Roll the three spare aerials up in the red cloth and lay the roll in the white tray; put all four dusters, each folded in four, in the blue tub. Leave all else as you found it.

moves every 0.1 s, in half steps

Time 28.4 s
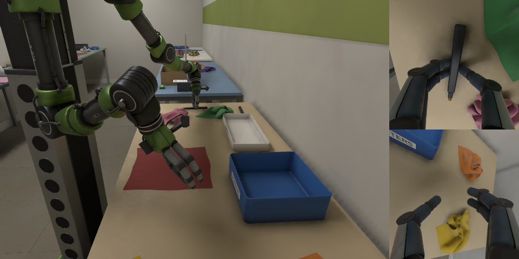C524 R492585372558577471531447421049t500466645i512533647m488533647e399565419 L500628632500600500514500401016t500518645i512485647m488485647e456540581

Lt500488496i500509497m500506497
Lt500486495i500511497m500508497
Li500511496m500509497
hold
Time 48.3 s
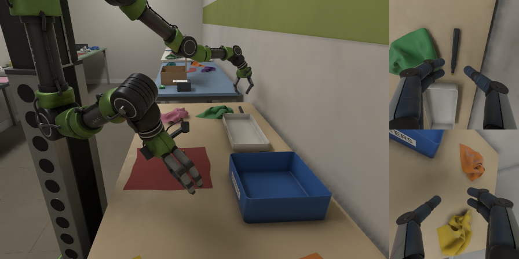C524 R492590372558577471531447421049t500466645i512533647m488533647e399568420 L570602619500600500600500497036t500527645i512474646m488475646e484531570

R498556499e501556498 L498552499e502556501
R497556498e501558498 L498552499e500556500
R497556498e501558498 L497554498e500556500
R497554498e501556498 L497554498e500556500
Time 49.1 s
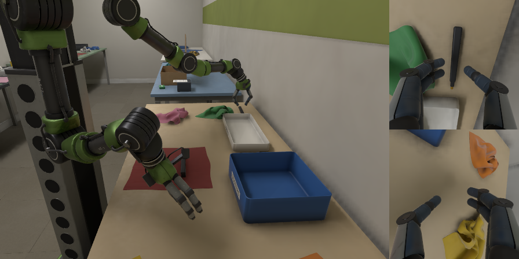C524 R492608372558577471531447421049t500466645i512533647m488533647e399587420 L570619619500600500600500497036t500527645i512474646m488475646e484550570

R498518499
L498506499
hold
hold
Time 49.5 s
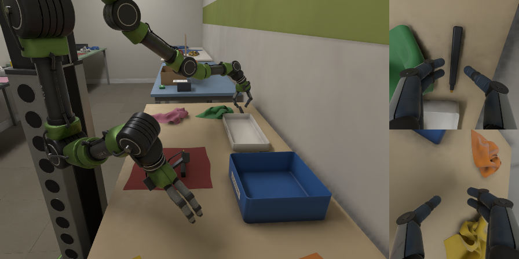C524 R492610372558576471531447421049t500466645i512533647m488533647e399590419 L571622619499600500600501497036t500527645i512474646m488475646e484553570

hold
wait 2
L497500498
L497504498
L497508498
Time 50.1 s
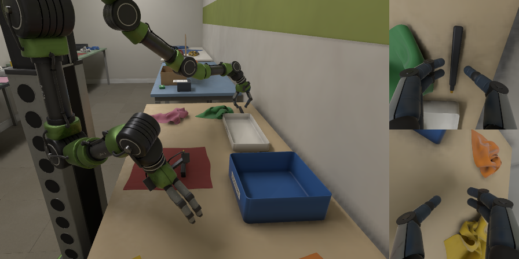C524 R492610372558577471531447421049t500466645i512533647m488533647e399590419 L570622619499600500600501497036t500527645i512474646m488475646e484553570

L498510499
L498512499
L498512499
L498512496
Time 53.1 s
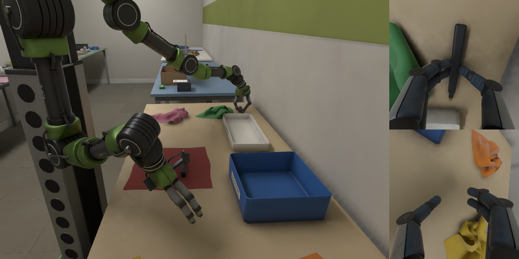C524 R492610372558577471531447421049t500466645i512533647m488533647e399590419 L571628619499600500600501497014t500517645i512487646m488486646e485551570

hold
L498496499i500510496m500509497
R498492499e501494498 L498490499e500492500
R498482499e501482498 L498480499e500482500
R498468499e501470498 L498466499e500470500
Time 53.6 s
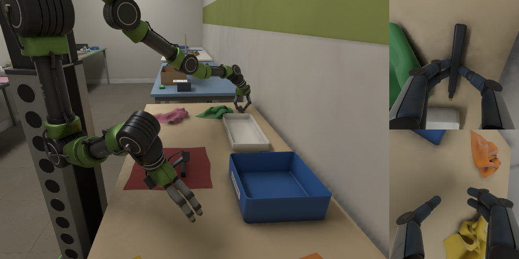C524 R492608372558577471531447421049t500466645i512533647m488533647e399589419 L571627619500600500600500497013t500517645i512487646m488486646e485550570

R497458498e501458498 L497454498e500460500
R497448498e504452498 L497442498e498454499
R497440498e505448496 L497436498e498452499
R498438499e505448496 L498436499e498450499
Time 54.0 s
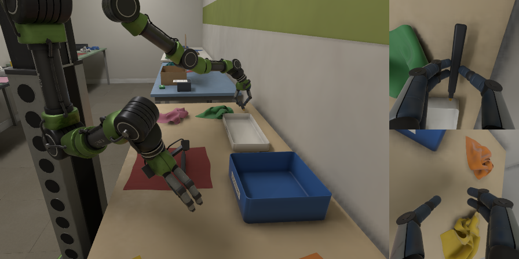C524 R492599372558577471531447421049t500466645i512533647m488533647e400582419 L571618619500600500600500497013t500517645i512487646m488486646e485544570

R498444499e501448498 L498442499e500448500
R498448499e501448498 L498444499e500446500
R498448499e500448500 L497444498e500446500
R497446498e501446498 L497442498e500446500
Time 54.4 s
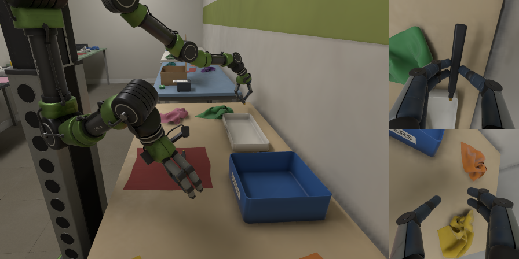C524 R492591372558577471531447421049t500466645i512533647m488533647e400574419 L571609619500600500600500497013t500517645i512487646m488486646e485536570

R497448498e500446500 L497444498e500444500
R497448498e500446500 L497446498e502442501
R498448499e500446500 L497446498e502444501
R498448499e500446500 L498444499e502444501
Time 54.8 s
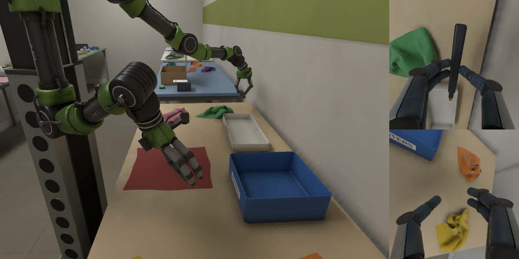C524 R492582372558577471531447421049t500466645i512533647m488533647e400565419 L571600619500600500600500497013t500517645i512487646m488486646e484527570

R498448499e500446500 L498446499e502444501
R498446499e501446498 L498444499e502446501
R497446498e501448498 L497444498e500446500
R497448498e500448500 L497444498e502446501
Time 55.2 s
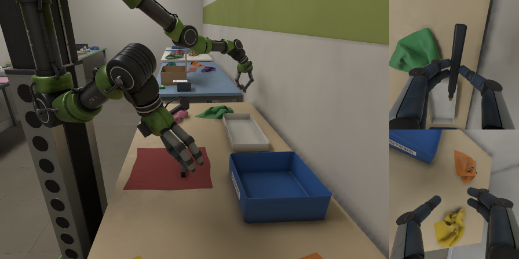C524 R492573372558577471531447421049t500466645i512533647m488533647e400556419 L571591619500600500600500497013t500517645i512487646m488486646e484518570

R497448498e500446500 L497444498e502446501
R497448500e500446500 L497444498e502444501
R498446499e501446498 L498444499e502444501
R498448499e501448498 L498446499e502444501
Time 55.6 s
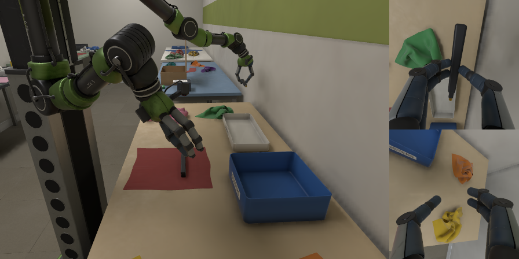C524 R492565372558577471531447421049t500466645i512533647m488533647e400548419 L571583619500600500600500497013t500517645i512487646m488486646e484510570

R497450498e501448498 L497448498e502446501
R497448498e501448498 L497444498e500446500
R497448498e501446498 L497444498e500446500
R497448498e501446498 L497444498e502444501
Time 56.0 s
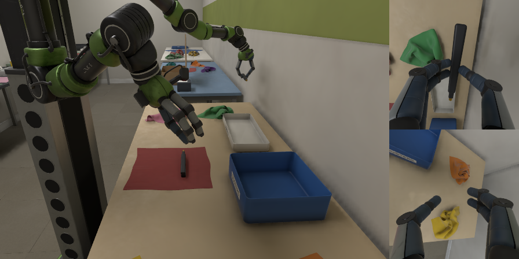C524 R492556372558577471531447421049t500466645i512533647m488533647e400539419 L571574619500600500600500497013t500517645i512487646m488486646e484501570

R498450499e500446500 L497448498e503442502
R498458499e496446502 L497456498e505438504
R498468499e496456502 L498466499e505448504
R496480499e499470502 L498476499e503464502
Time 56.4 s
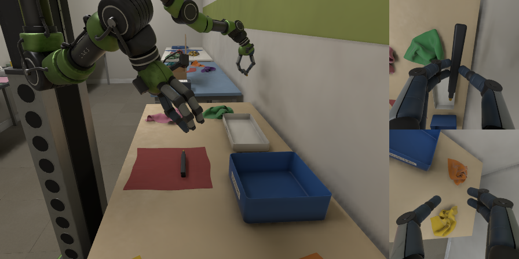C524 R492550372558577471531447421049t500466645i512533647m488533647e399530419 L571568619500600500600500497013t500517645i512487646m488486646e485492570

hold
R497494498
hold
L497496498
hold
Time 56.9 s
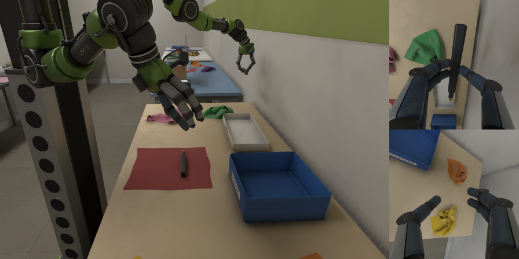C524 R492549372558577471531447421049t500466645i512533647m488533647e399529419 L571567619500600500600500497013t500517645i512487646m488486646e485490570

hold
L492498491501504498500
L486500482501508498500
L477504470500516500500
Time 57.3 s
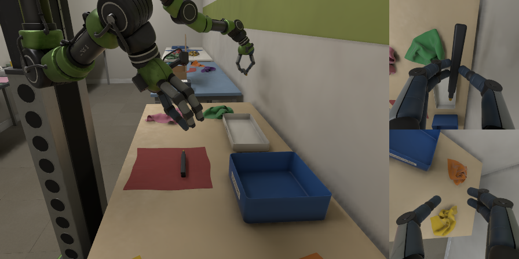C524 R492549372558577471531447421049t500466645i512533647m488533647e399529419 L570567617500600500600500494013t500517645i512487646m488486646e484492569

L471506458500522500500
L463508447500528500500
L457510435500534500500
L449514424500540500500
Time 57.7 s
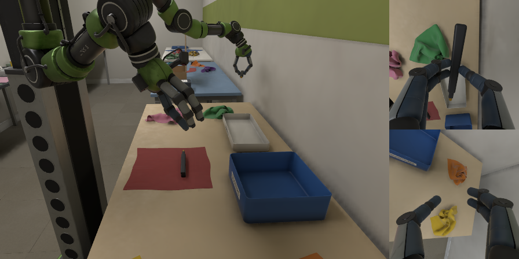C524 R492549372558577471531447421049t500466645i512533647m488533647e399529419 L564569609500600500598500478013t500517645i512487646m488486646e478501564

L446516419500544500500
L443518417500544500500
L444516415498546499500
L442518414497546500500
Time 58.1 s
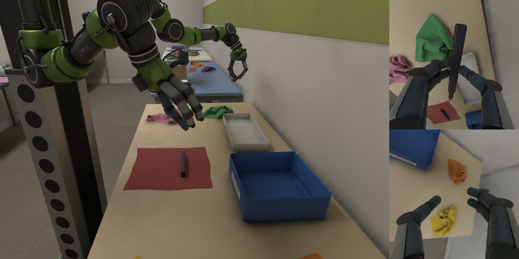C524 R492549372558577471531447421049t500466645i512533647m488533647e399529419 L556572595500600501589500454013t500517645i512487646m488486646e469511556

L442518414499546502500
L443518417499546502500
L443518417500546500500
L444516415500546500500
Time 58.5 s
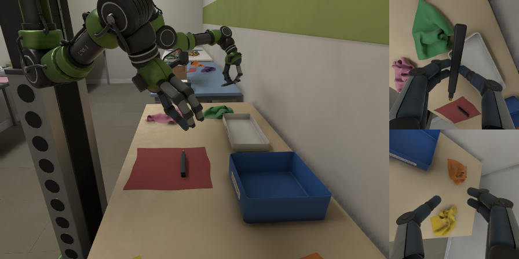C524 R492549372558577471531447421049t500466645i512533647m488533647e399529419 L546576582500600501574500432013t500517645i512487646m488486646e461518549

L444518415500546500500t500490496m500510496
L444518415499546502500
L443518417499546502500
L443518417499546502500
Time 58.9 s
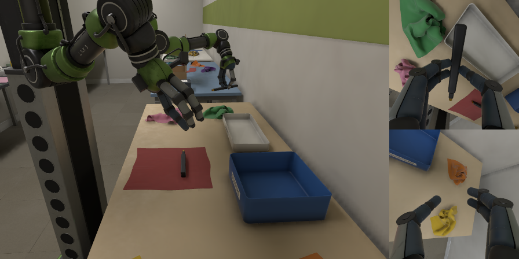C524 R492549372558577471531447421049t500466645i512533647m488533647e399529419 L537579568500600501553501415013t500517644i512487646m488487646e453523542

L444518415497546500500
L444518415497546500500
L444518415499546502500
L445518413500546500500
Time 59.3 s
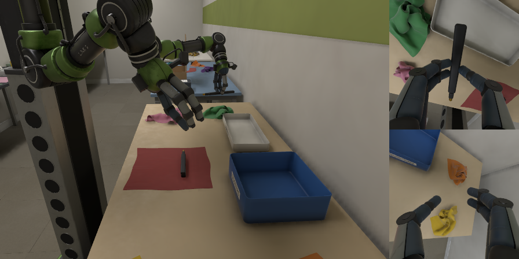C524 R492549372558577471531447421049t500466645i512533647m488533647e399529419 L529582554500600500529500404013t500517644i512487646m488487646e445526536

L448518413500546500500
L451518413500546500500
L451520413499546502500
L453520412499546502500
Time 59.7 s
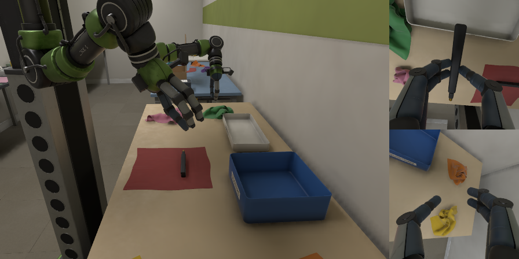C524 R492549372558577471531447421049t500466645i512533647m488533647e399529419 L521586539500600501503501400013t500517644i512487646m488487646e438528531

L455520411499546502500
L457518410498546499500
L457518410498546499500
L457518407498546499500
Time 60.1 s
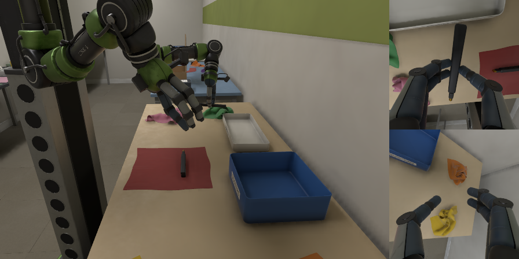C524 R492549372558577471531447421049t500466645i512533647m488533647e399529419 L514589525500600501477501403013t500517644i512487646m488487646e433528528

L457520407499546502500
L456520409499546502500
L457520410499546502500
L457520410500546500500
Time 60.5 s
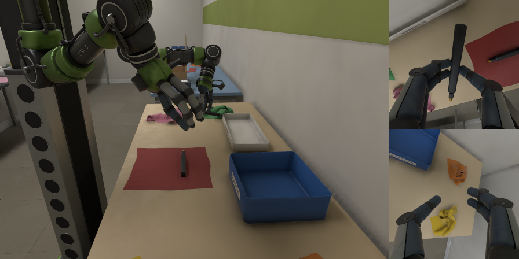C524 R492549372558577472531447421049t500466645i512533647m488533647e399529419 L507592509500600501452500412013t500517644i512487646m488487646e430529526

L457518410500546500500
L457518410498546499500
L459518409497546500500
L457518410497546500500
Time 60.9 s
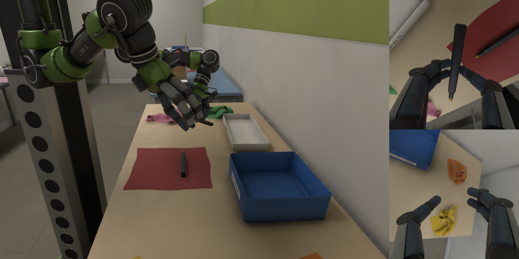C524 R492549372558577472531447421049t500466645i512533647m488533647e399529419 L501596494500600501431501428013t500517644i512487646m488487646e429529525

L459518409499546502500
L457520410499546502500
L457520410499546502500
L457520410497546500500
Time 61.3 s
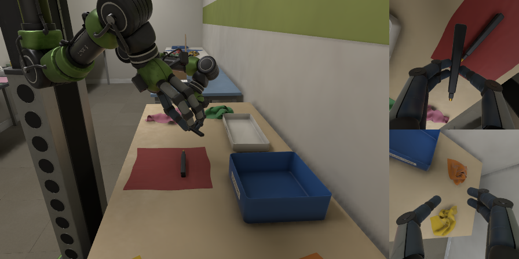C524 R492549372558577472531447421049t500466645i512533647m488533647e399529419 L494599479500600501415500448013t500517644i512487646m488487646e431529523

L459522412498546499500
L461528416498546499500
L462538424500544500500
L470548437499542502500
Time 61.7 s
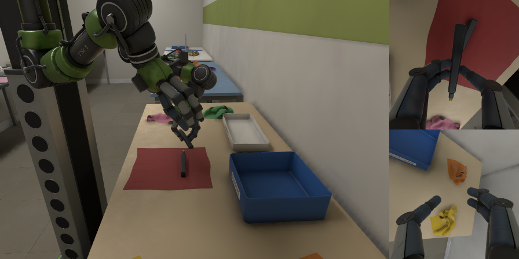C524 R492549372558577472531447421049t500466645i512533647m488533647e399529419 L488604466500600501404500472013t500517644i512487646m488487646e435528518

L476556452499538502500
L482560467499532502500
L488558479498526499500
L491550488498520499500
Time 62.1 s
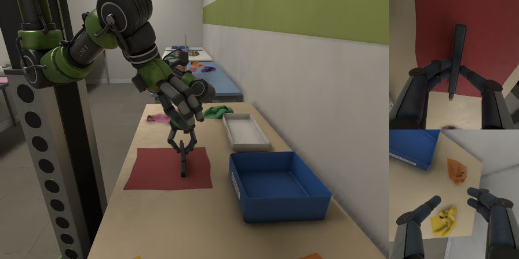C524 R492549372558577472531447421049t500466645i512533647m488533647e399529419 L485614460500600500401500490013t500517644i512487646m488487646e440527512

L495540494498516499500
L495524496
hold
hold
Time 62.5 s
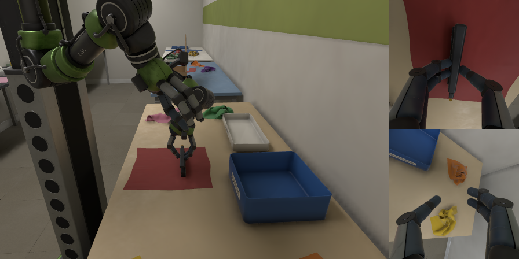C524 R492549372558577472531447421049t500466645i512533647m488533647e399529419 L485618459500600500400500495013t500517644i512487646m488487646e442526510

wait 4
L501500506
hold
hold
hold
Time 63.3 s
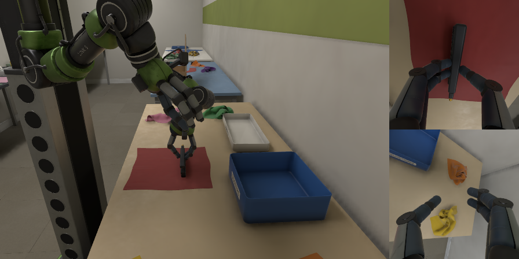C524 R492549372558577472531447421049t500466645i512533647m488533647e399529419 L485619459500600500400500495013t500517644i512487646m488487646e442526510

L499500502
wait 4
L499500502
L499502502
L499504502
L500506500
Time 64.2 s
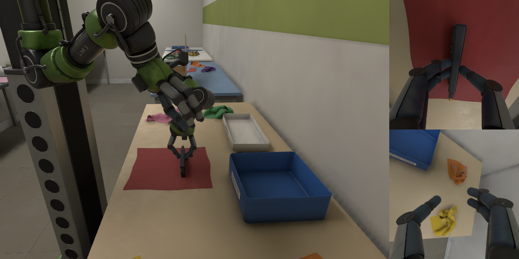C524 R492549372558577472531447421049t500466645i512533647m488533647e399529419 L485619459500600500400500495013t500517644i512487646m488487646e443526510

L500506500
L500506500
L499506502
L499508502
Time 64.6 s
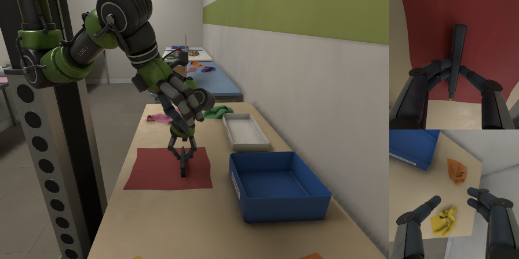C524 R492549372558577472531447421049t500466645i512533647m488533647e399529419 L485620459500600500400500495013t500517644i512487646m488487646e443525509

L499508502
L499508502
L499508502
L499508502
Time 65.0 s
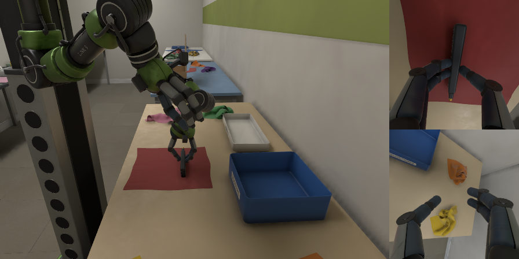C524 R492549372558577472531447421049t500466645i512533647m488533647e399529419 L485622459500600500400500495013t500517644i512487646m488487646e444525509

L499506502
L499504502
L499498502
hold
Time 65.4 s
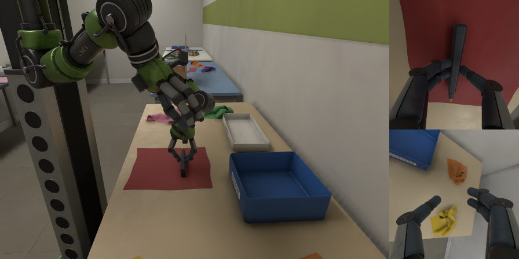C524 R492549372558577472531447421049t500466645i512533647m488533647e399529419 L485622459500600500400500495013t500517644i512487646m488487646e444525508

hold
hold
hold
hold
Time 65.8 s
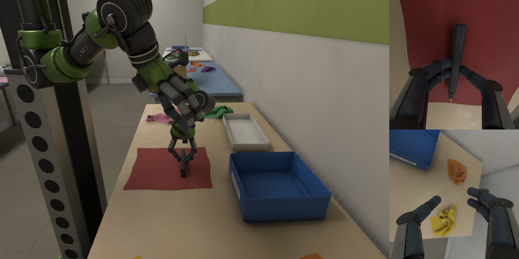C524 R492549372558577472531447421049t500466645i512533647m488533647e399529419 L486622459500600500400500495013t500517644i512487646m488487646e444525508

Lt500492498i500508497m500507497
Lt500497499i500503499m500502499
Lt500501500i500499500m500499500
Lt500502500i500498500m500498500
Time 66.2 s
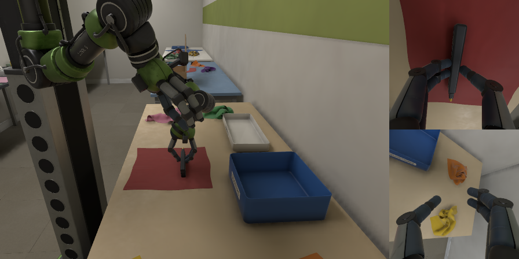C524 R492549372558577472531447421049t500466645i512533647m488533647e399529419 L485622459500600500400500495017t500519645i512486646m488485646e444525508

Lt500503500i500497500m500497500
Lt500504500i500496500m500496500
Lt500513500i500485500m500486500
Lt500510500
hold
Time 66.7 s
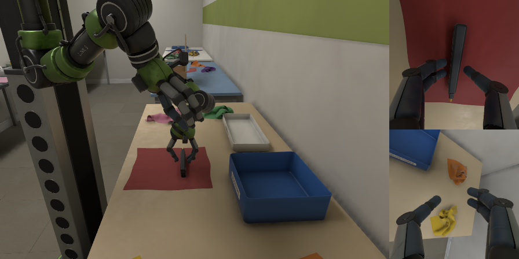C524 R492549372558577472531447421049t500466645i512533647m488533647e399529419 L485622459500600500400500495037t500529645i512475646m488475646e444525508

Lt500502500i500495500m500495500
hold
hold
R504508508502498501500t500504500i500496500m500496500 L498492503t500497500i500503500m500503500
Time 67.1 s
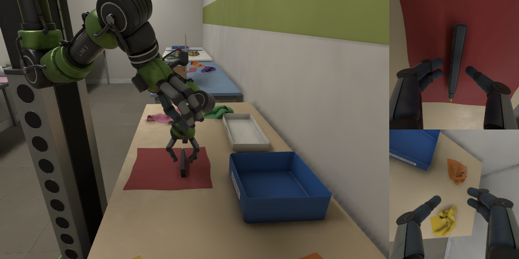C524 R492549372558577472531447421049t500466645i512533647m488533647e399529419 L485622459500600500400500495043t500531645i512471646m488471646e444525508

R509518514502498504500t500508500i500493500m500493500 L498482503500498500500t500496500i500504500m500504500
R518532523505496506500t500508498i500494499m500494499 L499468504500494500500t500496500
R524544531507494510500t500503500i500497500m500497500 L502458507500490500500t500496500i500504500m500504500
R534558541510492513500t500504500i500495500m500495500 L507458518500486500500t500496501i500504501m500504501
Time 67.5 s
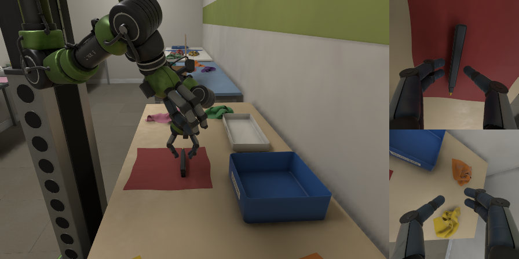C524 R495555375555580475536451420036t500473645i512527646m488527646e401529418 L486617460500600500400500492034t500526645i512475646m488475646e442526510

R539572552511490516500 L513466530500480500500t500499500i500501500m500500501
R541582561512488517500i500496500m500496500 L519480544500474500500t500495498i500504499m500504499
R540588570513486520500t500510497i500492498m500492498 L523490552500470500500t500497499i500502499m500502499
R537590578512486521500t500501500i500499500m500499500 L527498558500468500500t500493499i500505499m500506499
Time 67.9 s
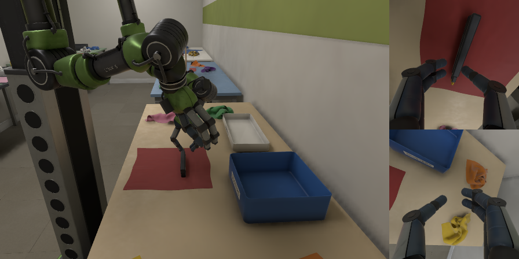C524 R502568385548586484545460420023t500480644i512520646m488520646e405529416 L489614467500600500403500477027t500522644i512478646m488478646e439527515

R532592584510486523500t500507498i500494499m500494499 L528500559500468500500t500490497i500508498m500508498
R525592586510486523500t500496502i500502501m500502501 L527502558500468500500t500501501i500500501m500500501
R520590590509486524500 L527502558500468500500t500505502i500497501m500497501
R511588591509486524500 L528502559501468498500
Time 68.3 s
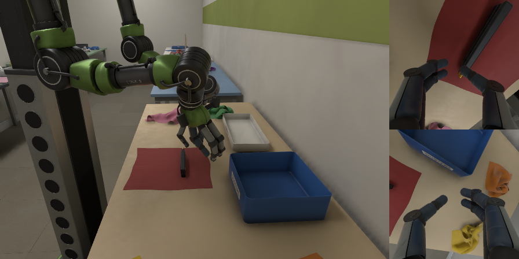C524 R506584400536593492556472422026t500478645i512521646m488521646e412528414 L494614476500600500408499460024t500521645i512480646m488480646e438528518

R503588595508486526500 L528502559501468498500
R495586596507486528500 L527502558500468500500
R487584598504486528500 L527500558500468500500
R482582597504486528500 L527502558500468500500
